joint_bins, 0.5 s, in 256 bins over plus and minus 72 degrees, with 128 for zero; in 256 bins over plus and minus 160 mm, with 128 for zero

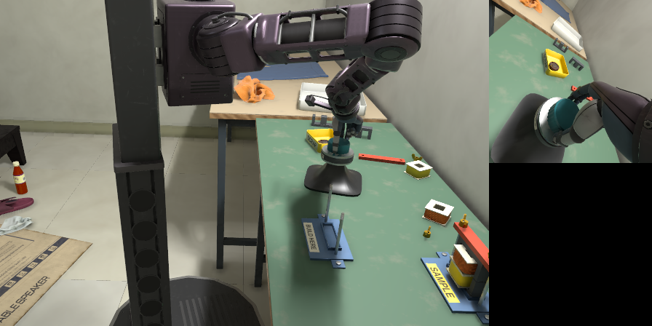R joints 111 44 -140 131 -148 32 -105, 408 -84 912, 0 0 -100, 71 70 0, 59, tips 13 4 105, 20 75 106, 5 75 106, -8 33 56, -18 33 50. Torso joints 673. Base. Camera -135 -960 1338, 27 85 -44, 96 -29 4

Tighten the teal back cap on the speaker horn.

97 129 164 137 128 191 164 164 128 129 128 127 126 128 128 125 128 128 128 128 128 128 128 126 128 128 128
